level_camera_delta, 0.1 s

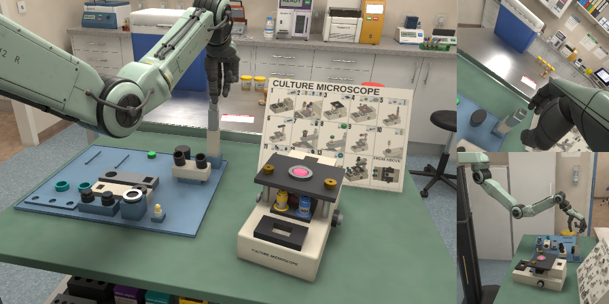R -20 310 976, 1 100 -1, 25 1 97, 45, tips 20 23 149, 30 87 150, 8 87 150, -13 48 79. Camera 561, 1 45 89, 100 -3 0

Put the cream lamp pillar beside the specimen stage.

R487501518501495502496t500503500i501500500m501500500r500500501
